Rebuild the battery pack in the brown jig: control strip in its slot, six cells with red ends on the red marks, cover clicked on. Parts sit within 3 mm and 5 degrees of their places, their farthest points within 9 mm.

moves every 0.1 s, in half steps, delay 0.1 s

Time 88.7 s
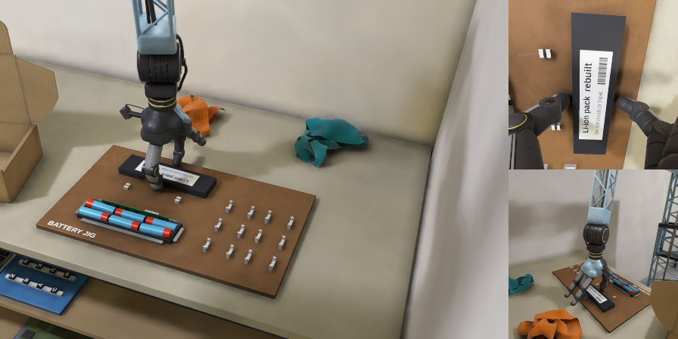C537 R459696510501600501536499593071t500452676i530625657m500546678r470624657e454519469

Rt500505500m500495500
hold
Rt500505500m500495500
Rt500505500m500495500
Rt500505500m500495500
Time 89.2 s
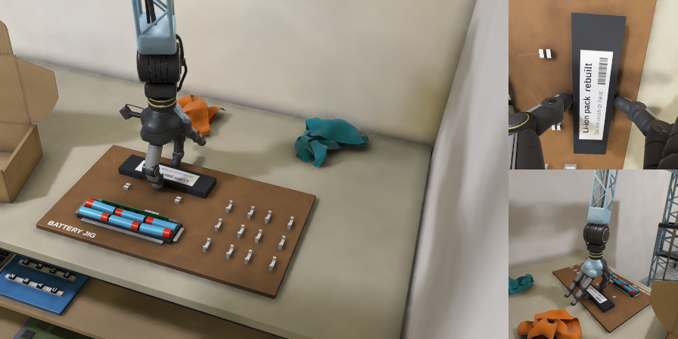C537 R459696510501600501536499593061t500457676i530625657m500541678r470624657e454519469

Rt500505500m500495500
Rt500503500i500499501m500495499
Rt500507499i500494505m500487497r500497503
Rt500512497i500493506m500479494r500493506
Rt500513497i500492506m500479495r500492506
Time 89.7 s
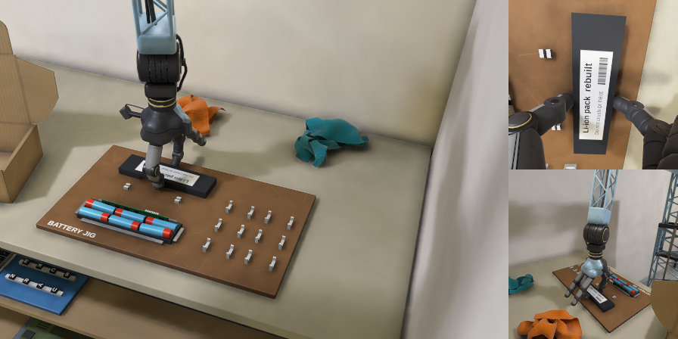C537 R459696510501600501536499593056t500459676i530620661m500538678r470622660e454519469

R500494500t500515497i500492506m500479495r500492506
R500486500i500492506r500492506
R500466500i500492505r500492505
R499450498500498500500i500492505r500492505
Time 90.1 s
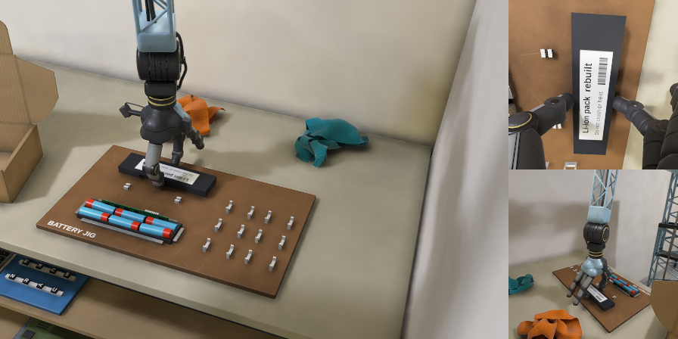C537 R459693510501600501536499593055t500460676i530611668m500538677r470611667e454516469

R498442496500488500500i500492505r500492505
R495448491500472500500i500492505r500492505
R492464486498450501500i500492505r500492505
R489484479498430501500
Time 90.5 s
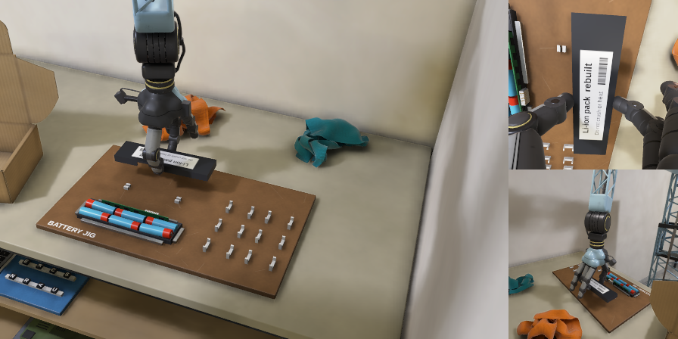C537 R458683508501600502518498598055t500460676i530601674m500538677r470602673e455505469

R488496474498412501500
R487500471500402500500
R487500468500400500500
R485500467500400500500
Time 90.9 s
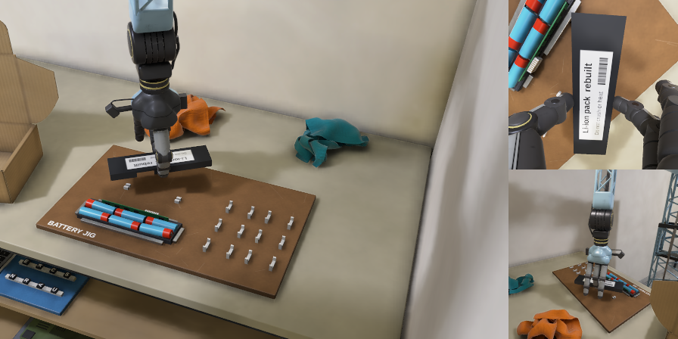C537 R455683502500600501453499588055t500460676i530598675m500538677r470599675e459504466

R486498469500400500500
R486500469498400501500
R488500470500400500500e527502483
R487500468500400500500e524502485
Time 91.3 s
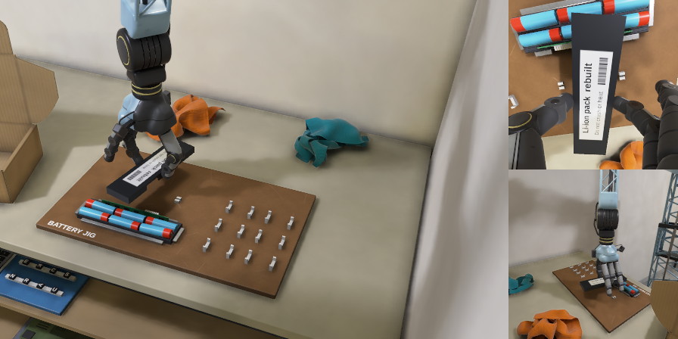C537 R452683496499600500407499536055t500460676i530598675m500538678r470599675e464503463

R487498468500398500500e518498488
R487498468500400500500e518498488
R487500468500400500500
R488502470501400502500
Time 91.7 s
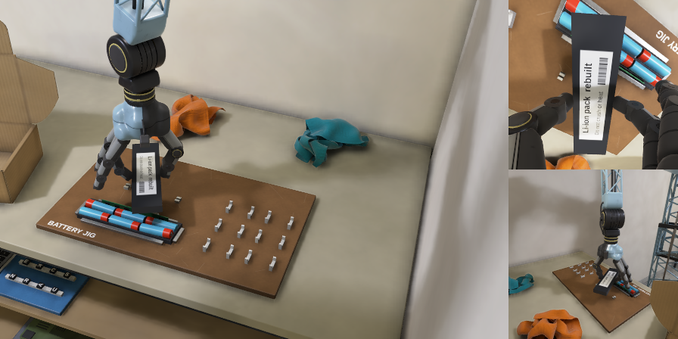C537 R450683490499600500406499466055t500460676i530598675m500538678r470599675e467503462

R488504470501400502500
R489506472501404502500e500502500
R490514473500416500500e496508502
R493522479500434500500
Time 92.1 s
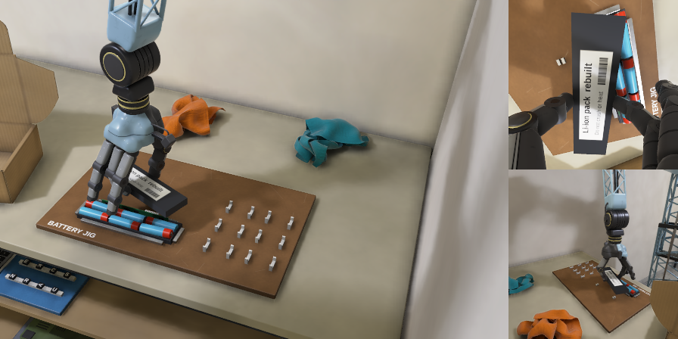C537 R447684484499600500448499415055t500460676i530598675m500538677r470599675e467503462

R495524487500458500500
R497520495500478500500
R498514496500492500500
R499508498
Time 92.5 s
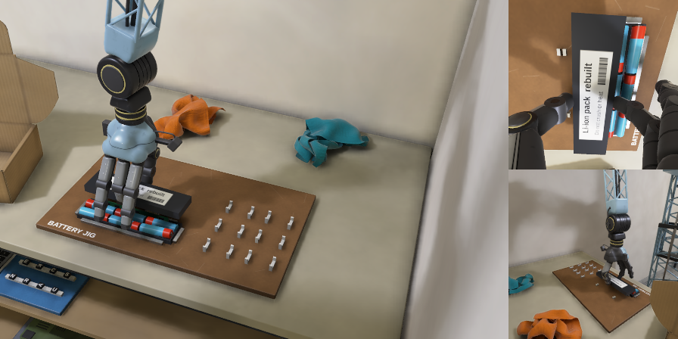C537 R447689482499600499467499406055t500460676i530598675m500538678r470599675e464507463

hold
R500500500500500500500
hold
hold
hold
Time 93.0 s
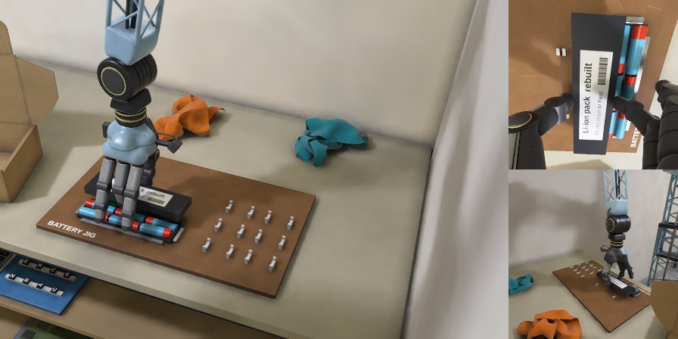C537 R447689482499600500467499406055t500460676i530598675m500538678r470599675e464507463

R499500494
R496500484
R491500466502498499500e535510476
R486500453e558516460
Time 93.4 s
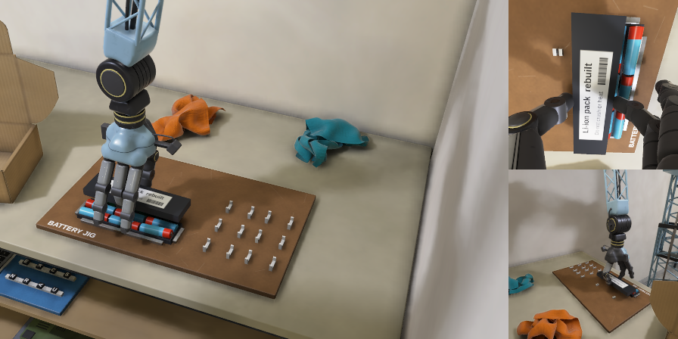C537 R446689479499600500467499405055t500460676i530598675m500538678r470599675e467507462

R485500451504500498500
R488502461
R490506478
R493512492
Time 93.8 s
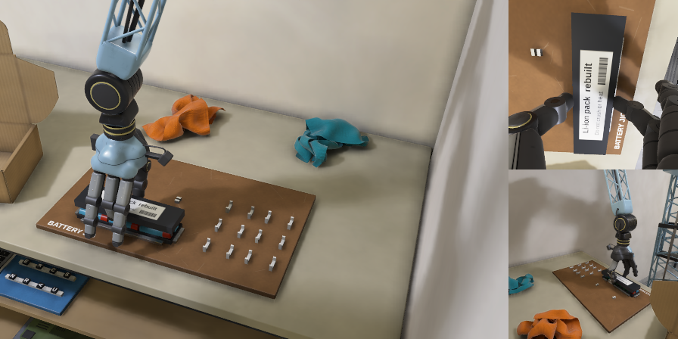C537 R443690471500600501467501405055t500460676i530598675m500538678r470599675e477511454

R499516498
R502518499500498500500
R502518499
R500514500
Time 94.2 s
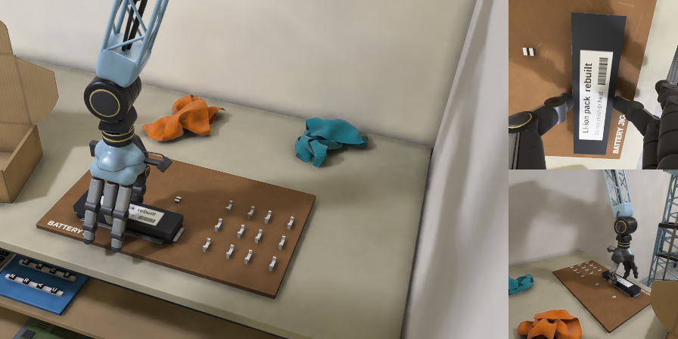C537 R443693471500600501468501405055t500460676i530598675m500538678r470599675e477514454

R497510499
R500504500
hold
hold
hold
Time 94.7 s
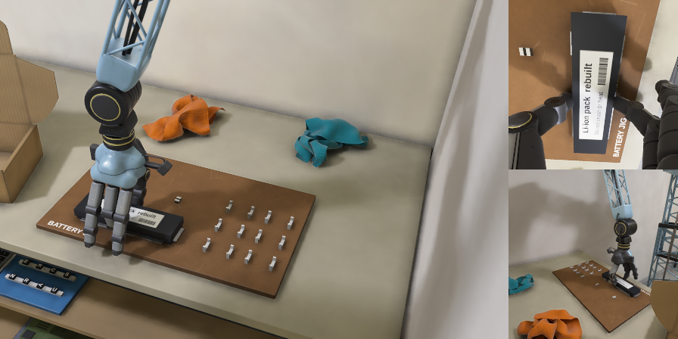C537 R443694471500600501468501405055t500460675i530598675m500538677r470599675e477516454

Rt500519495m500472493
Rt500520495m500471492
R502502499m500470492
hold
R502506499
R500510500
R500512500
R500516500
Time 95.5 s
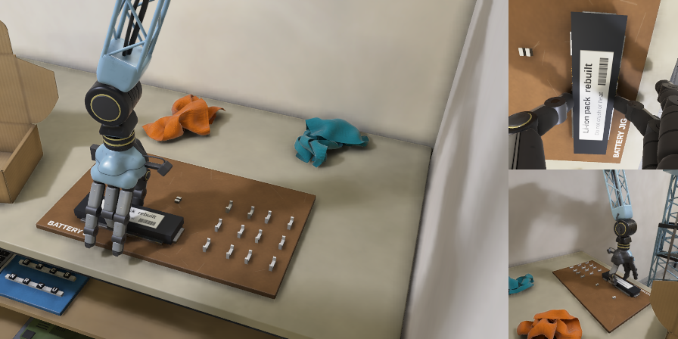C537 R443694471500600501468501405054t500460675i530598675m500538677r470599675e477516454

R500518500
hold
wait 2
R500518500t500527492i500500499m500460486
R500520500t500528492m500457485
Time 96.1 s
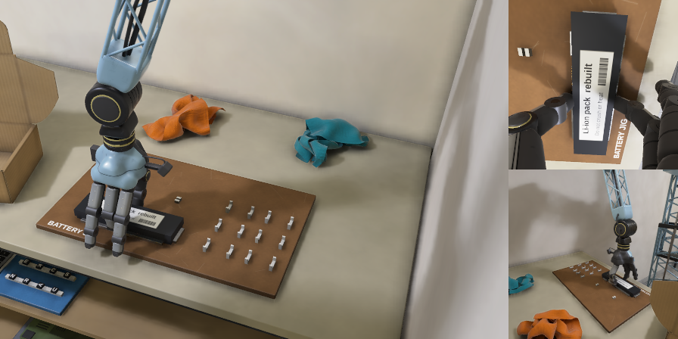C537 R443695471500600501468501405054t500461675i530598675m500538677r470599675e476516454

R500522500i500499500m500457484
R499526498t500528492i500497501
hold
R500526500
hold
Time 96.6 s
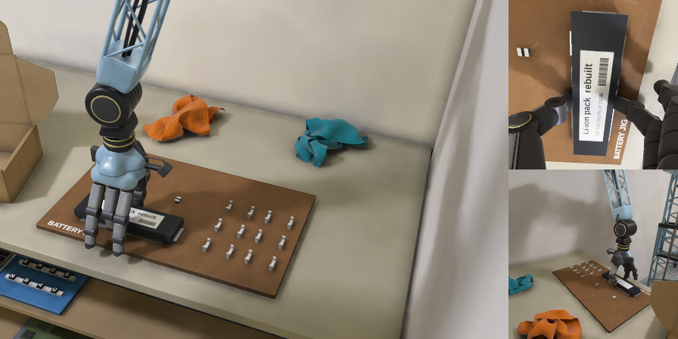C537 R443695471500600501468501405054t500461675i530595676m500538676r470599675e476516455

R499526498
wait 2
R499522498
R499516498
R499506498
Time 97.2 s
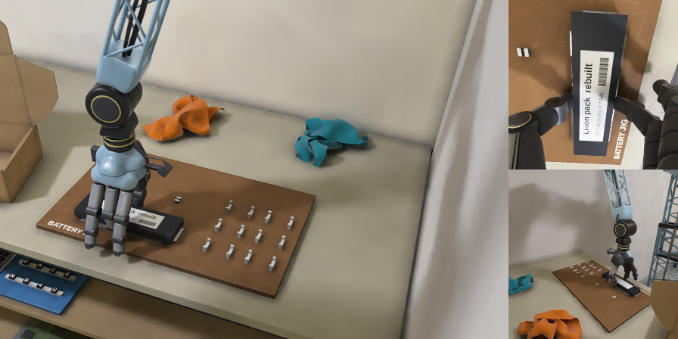C537 R443695471500600501468501405054t500461675i530595676m500538676r470599675e476516455

R499496498
R499492498
R500492500
hold
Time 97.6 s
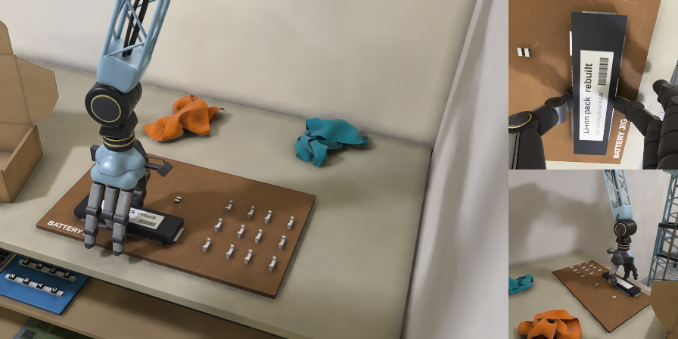C537 R443695471500600501468501405054t500461675i530595676m500538677r470599675e476516454

R500496500
hold
hold
hold
